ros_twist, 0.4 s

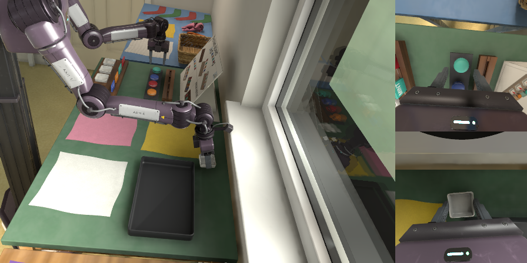R 620 -360 50, 25 -4 -97, -16 -99 0, 59. L 539 393 69, 0 -1 -100, 97 -25 0, 61. Base. Camera 246 -1150 846, 29 74 -61, 96 -25 16

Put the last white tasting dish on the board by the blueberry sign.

right_twist: {linear: {x: -0.095, y: 0.106, z: 0.060}, angular: {x: 0.00, y: -0.01, z: 0.51}}
right_gripper: {position: 0.056}
left_twist: {linear: {x: 0.000, y: 0.000, z: 0.000}, angular: {x: 0.00, y: 0.00, z: 0.00}}
left_gripper: {position: 0.061}
cmd_vel: {linear: {x: 0.000, y: 0.000}, angular: {z: 0.000}}
